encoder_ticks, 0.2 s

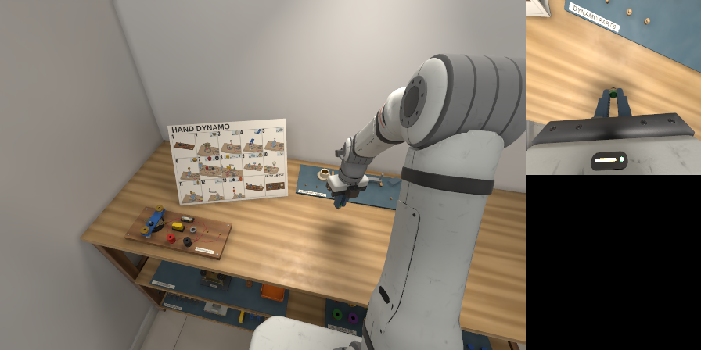R joints -4 28 114 0 38 -23, 539 33 109, 0 0 -100, 45 -89 0, 12. Torso joints 556. Base. Camera 3 169 730, 69 16 -71, 23 -97 0
2002,2369,3344,2044,2477,1790,12,556,0,0,2048

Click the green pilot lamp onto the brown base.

1925,2355,3369,2047,2466,1825,0,556,0,0,2048
